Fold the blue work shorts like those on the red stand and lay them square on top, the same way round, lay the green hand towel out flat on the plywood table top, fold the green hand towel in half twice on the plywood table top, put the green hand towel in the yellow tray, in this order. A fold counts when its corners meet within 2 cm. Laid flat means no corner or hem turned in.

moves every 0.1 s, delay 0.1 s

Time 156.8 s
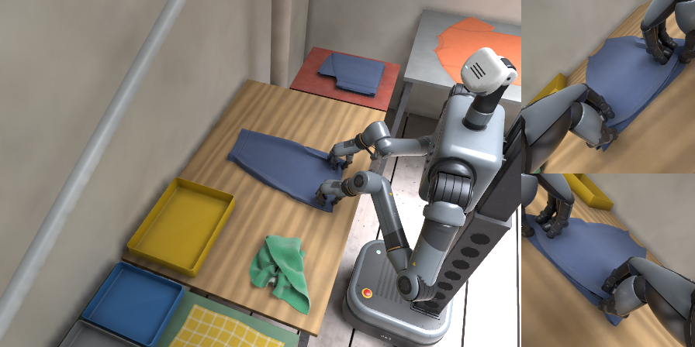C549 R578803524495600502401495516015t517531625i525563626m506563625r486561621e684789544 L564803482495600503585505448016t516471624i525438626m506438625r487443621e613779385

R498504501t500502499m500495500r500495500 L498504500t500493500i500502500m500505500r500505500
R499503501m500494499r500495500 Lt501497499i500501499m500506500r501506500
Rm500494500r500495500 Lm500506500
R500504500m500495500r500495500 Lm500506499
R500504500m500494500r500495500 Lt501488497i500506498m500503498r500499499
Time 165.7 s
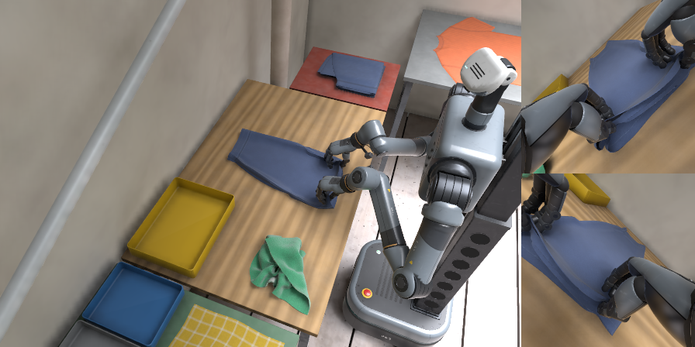C549 R575803526497600501402497520020t516525624i525562625m506561625r486563621e680789543 L562799483496600503585505448000t517462623i524445624m506446625r487452621e610780387

R498504501i499495500m500495500r500495500
R498505501i500495500m500496500r501494500
R498505501i499494500m500495500r501494500
Ri499494500m500495500r501494500
Ri499493499m500495500r501494499
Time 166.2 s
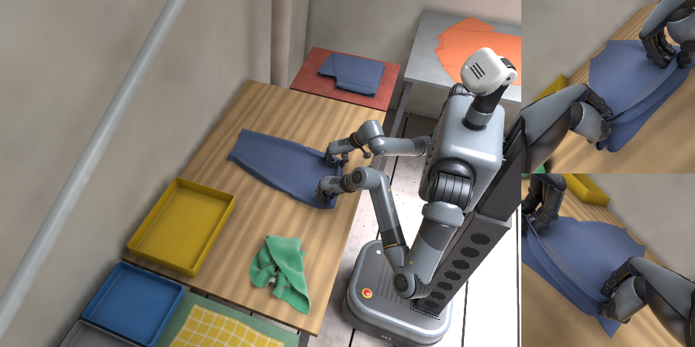C549 R573803526497600501402496520014t516524624i524557625m506554625r487555622e679790543 L562799483496600503585505448000t517462623i524445624m506446625r487452621e610780387

Ri499493499m500495500r500494499
Rt502516496i499490496m500496498
Rt503531489i499483492m500493495
Rt505539482i498478488m500490493
Rt505535483i498479489m500490494
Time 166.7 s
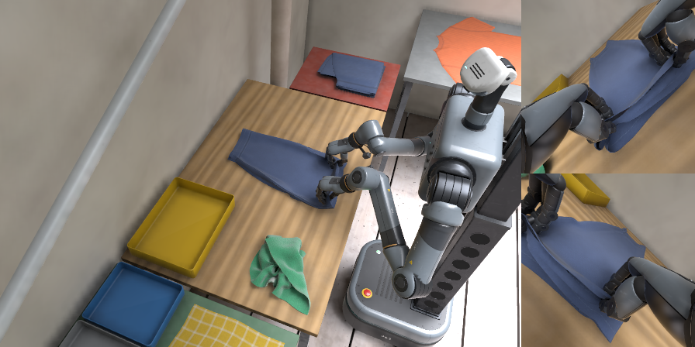C549 R573803526496600501402496520000t517533622i524549624m506549624r487547621e679790543 L562799483496600503585505448000t517462623i524445624m506446625r487452621e610780387

Rm500489494
Rt505534483i498478488m500488494
Rt505535483i498477488m500487494
hold
Rt505536483
Ri498477487m500487493
R501503501i498476487 L499499500
R500500501 L499497500
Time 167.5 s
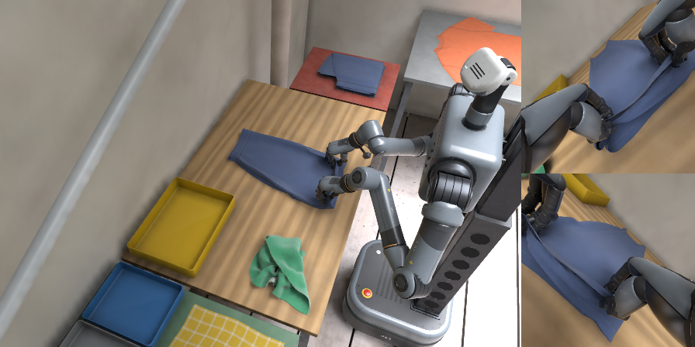C549 R573803526496600501402496520000t517534623i524549624m506549624r487547621e679790543 L562799483496600503585505448000t517462623i524445624m506446625r487452621e610780387

R499496501 L498495501
R497491502t505537482 L496492502
R495486502 L495489502
R493483502 L494487503
R492482503t505537481 L493486504
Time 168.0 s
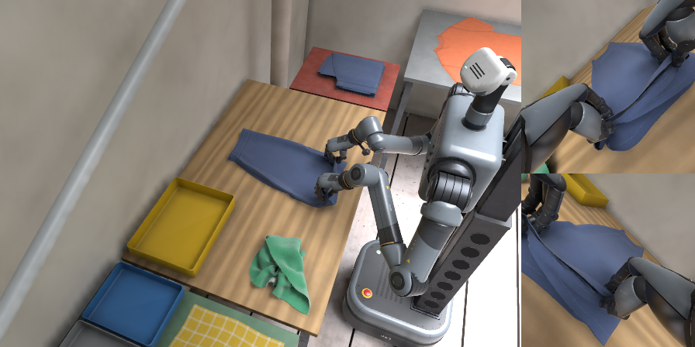C549 R572799527497600501402497520000t517534623i524549625m506549625r487547621e676790543 L561795484496600503585505448000t517462623i524445624m506446625r487452621e608781389

R492483503 L492485504
R491483503 L491484504
R490484503 L490483504
R490486503 L489484504
R490488503 L488485504
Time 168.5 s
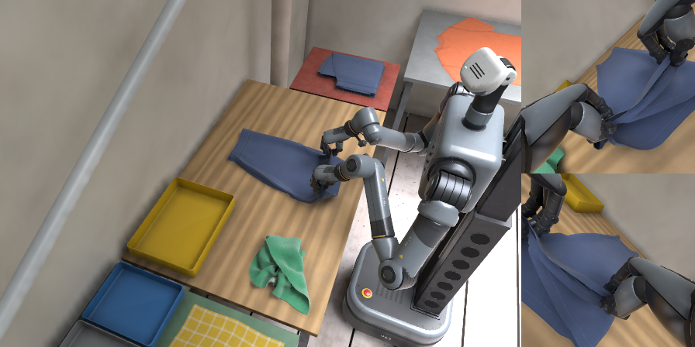C549 R567790528497600501402497520000t517534623i524549624m506549625r487547621e666789544 L556786486496600503585505448000t517462623i524445624m506446625r487452621e602781394

R490487504 L488485505
R490487504 L487485505
R489488504 L487486504
R488488504 L487486504
R488488504 L487486505e484494509
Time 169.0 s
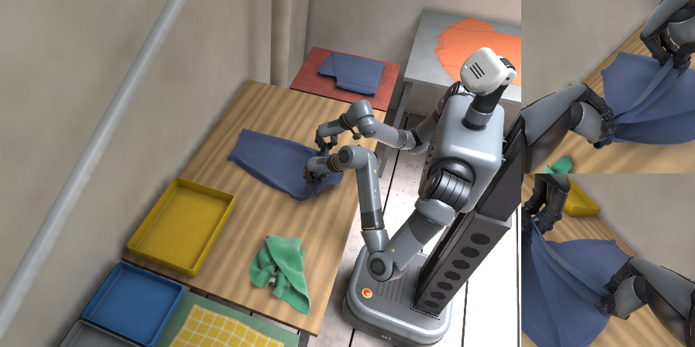C549 R561783531497600501402497520000t517534623i524549624m506549625r487547621e657788544 L549779489496600503585505448000t517462623i524445624m506446625r487452621e594780401

R488489504 L486486505
R488489504e484494505 L486487505
R488489504e484491513 L486488505
R487490505e485490516 L485488505
R487490505e485491510 L484488506
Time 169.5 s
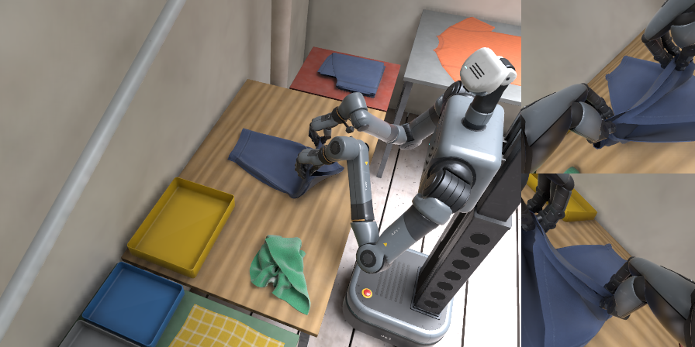C549 R554777533497600501402497520000t517534623i524549624m506549625r487547621e648785547 L541772492496600502585505448000t517462623i524445624m506446625r487452621e586777407

R487491505e486492504 L484489505
R486492504 L484490505
R486493504 L484491505
R486492505 L483492506
R486493505 L484493506
